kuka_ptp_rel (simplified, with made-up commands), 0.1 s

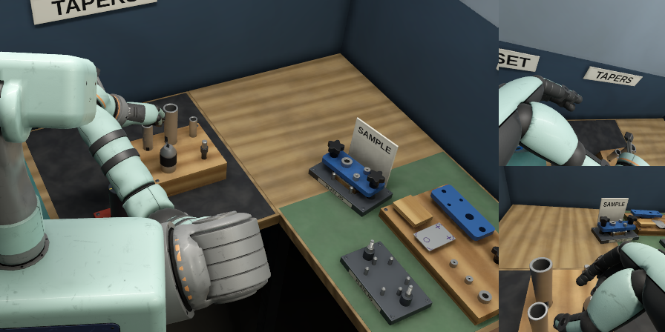R joints 49 -5 -15 77 10 -137 172, 593 -133 1017, 62 -6 -79, -9 -100 0, 24, tips 13 14 104, 13 65 106, 5 36 62. L joints 61 86 -23 130 -116 65 -75, 438 158 1309, 24 -89 -40, -91 -35 23, 81, tips 13 10 103, 18 -89 104, 3 -89 105. Torso joints 314. Camera -492 -159 1900, 72 -13 -68, -11 -99 8

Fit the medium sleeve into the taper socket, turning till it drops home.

R: PTP_REL {A1 0.06, A2 0.10, A3 -0.13, A4 -0.44, A5 -0.04, A6 0.42, A7 0.08}
R: GRIP(24.2)
